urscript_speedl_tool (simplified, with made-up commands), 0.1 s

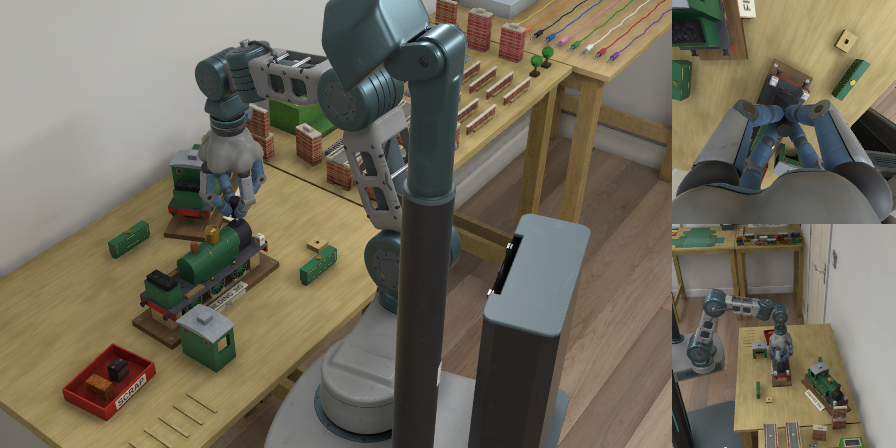R -188 967 1336, 0 100 0, 53 0 -85, 12, tips 0 -14 157, 15 0 158, 0 17 157, -16 0 158. Base. Camera 1121, 0 60 80, 100 1 0

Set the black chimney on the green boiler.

speedl(in_tool([-0.002, -0.007, 0.011, 0.00, 0.00, 0.00]), a=5)
rq_move(255)
set_thumb([0.000, 0.000, 0.000])
set_index([0.000, 0.000, 0.000])
set_middle([0.000, 0.000, 0.000])
set_ring([0.000, 0.000, 0.000])
set_base([0.000, 0.000, 0.00])
